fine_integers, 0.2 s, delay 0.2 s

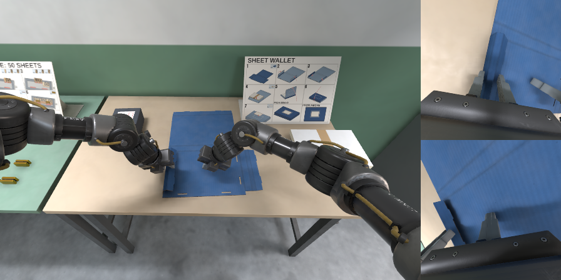R 594 18 837, 26 36 -89, -13 -90 -41, 0. L 582 164 855, 35 -19 -92, 4 -97 22, 29. Base. Head 0 48. Camera 127 -1 1510, 67 0 -74, 0 -100 0
59424,1793,83664,-27108,2545,-3270,0,58182,16362,85536,28810,1136,5133,2945,0,0,0,-9,8391

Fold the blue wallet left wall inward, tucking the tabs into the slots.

59347,1631,82933,-27205,2564,-3193,35,58294,16975,84886,30047,961,5323,2109,-4,0,-1,-17,8395
